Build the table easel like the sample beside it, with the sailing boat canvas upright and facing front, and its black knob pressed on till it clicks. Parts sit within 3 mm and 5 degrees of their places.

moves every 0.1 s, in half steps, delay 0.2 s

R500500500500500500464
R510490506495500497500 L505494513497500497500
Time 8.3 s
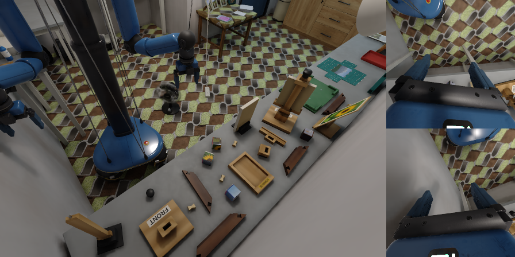C552 R340660368500600500592500539094e330627443 L498660445500600500592500539094e431627481

R524474513488502491500 L512486534492500492500
R529466520485502487500 L518476559487500487500
R529466520485502487500 L523468581486500485500
R520476514489502490500 L525464591486500485500
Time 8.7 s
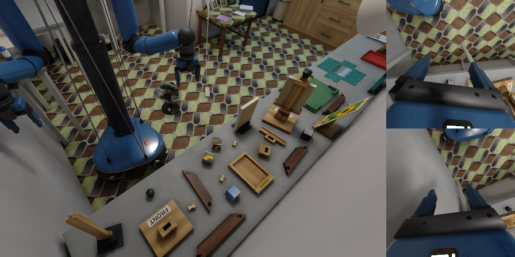C552 R344655370506600492593497538058e329626449 L500657452506600494592497539094e427627483

R508490506 L525462591486500485500
L527464590486500483500
L529464590488500482500
L526468576488500484500
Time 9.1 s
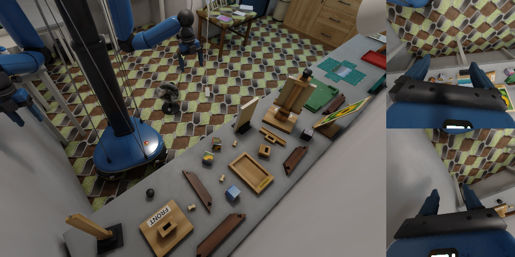C552 R346652372510599487593495537058e328626452 L506649473518597482591490539094e423627482

L519476557489500488500
L510486535494500491500
L503494514
hold
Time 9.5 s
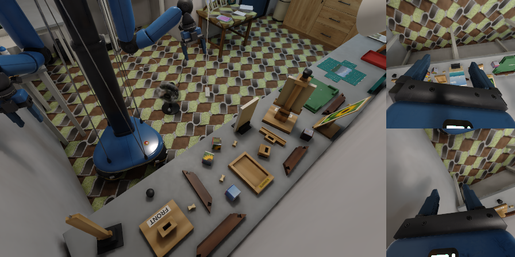C552 R346652372510599488593495537058e328626452 L510644486527593475590485540094e426627481

hold
hold
hold
hold
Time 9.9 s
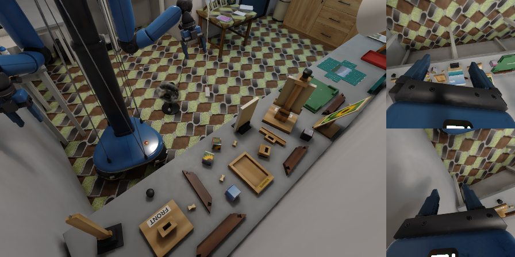C552 R346652372510599488593495537058e328626452 L510643486528593475590484540094e426627481

B504504500
B510511501
B517518501
R509500496 B522524501
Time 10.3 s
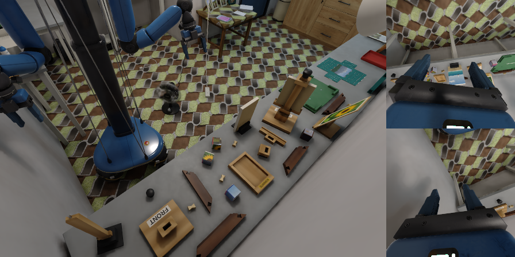C552 R348652372511599488593495537058e331626451 L511643486528593475590484540094e429627480

B528530501
B532535502
B535539503
B537541503
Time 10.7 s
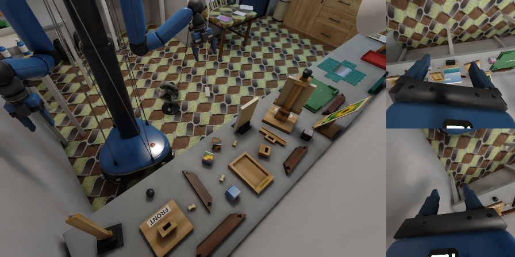C552 R366652365510599488592495538058e347626445 L529643480528593475590484541094e445627475

B539542502
B540543502
B539542502
B537540502
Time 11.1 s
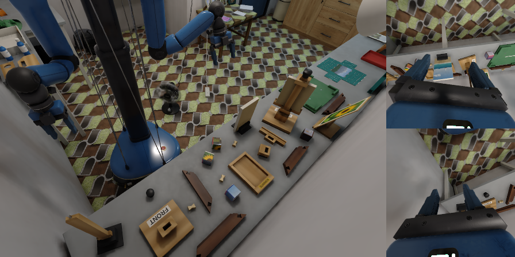C552 R391652357510599488592495538058e372626436 L553643472528593475590484541094e469627467

B534537502
B531534502
B526529502
B521522501
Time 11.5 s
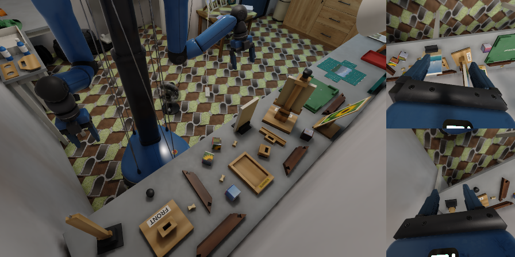C552 R414652348510599488592495539058e394626428 L575644465528593476589484542094e491627459

B515516501
B509509501
hold
hold
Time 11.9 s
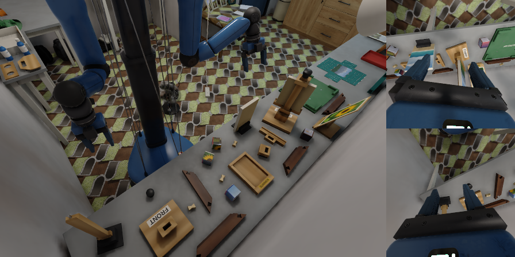C552 R424652345510599488592495539058e403626425 L585644462528593476589484542094e500627456

hold
hold
hold
hold
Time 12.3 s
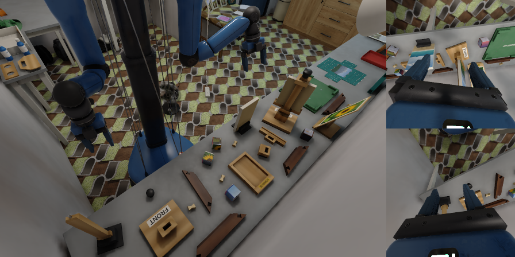C552 R423652345511599488592495539058e403626424 L584643463528593476589484542094e500627456

B500500500
R500508500e500508500 L500508500e500508500
R496520501e500520500 L496518501e500520500
R496532501e500534500 L496530501e500534500
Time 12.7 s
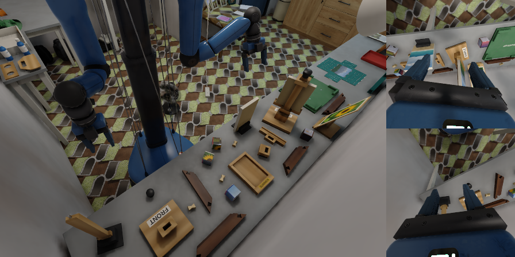C552 R424653345510599488592495539058e403627424 L585645463528593476589484542094e500627456

R500542500e500540500 L500542500e500540500
R502550500e499542504 L502552500e496542499
R502548500e499540504 L502550500e496542499
R500542500e500540500 L500542500e498540500
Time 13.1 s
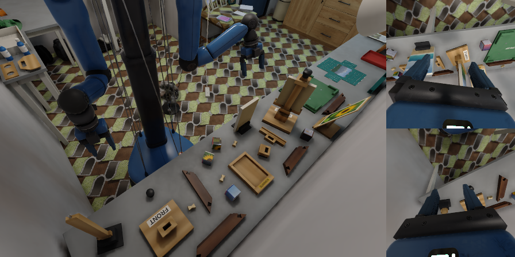C552 R423663345511599488592495539058e403635425 L584654463528593476589484542094e500636456

R500538500e500540500 L498538500e500540500
R498538500e500540500 L498538500e500540500
R498540500e500540500 L498540500e500540500
R500540500e500540500 L500540500e500540500
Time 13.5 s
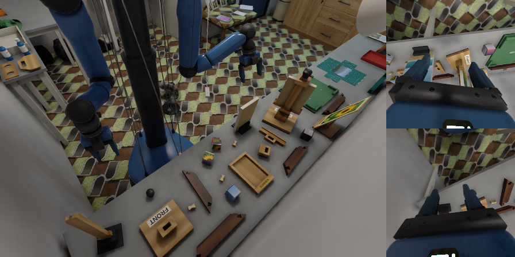C552 R423672345511599488592495539058e403644425 L584663463528593476589484542094e500645456

R502540500e500540500 L502540500e500540500
R502538500e500540500 L502538500e502540500
R500538500e500540500 L500538500e500540500
R498538500e500540500 L498538500e500540500
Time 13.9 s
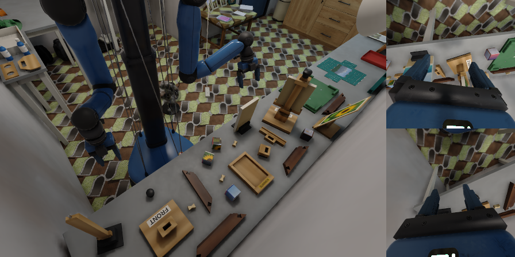C552 R423681345510599488592495539058e403653425 L584672463528593476589484542094e500654456

R498538500e500540500 L498538500e500540500
R500538500e500540500 L500538500e502540500
R500532500e501540496 L500532500e504540501
R500522500e501538494 L500522500e507536503
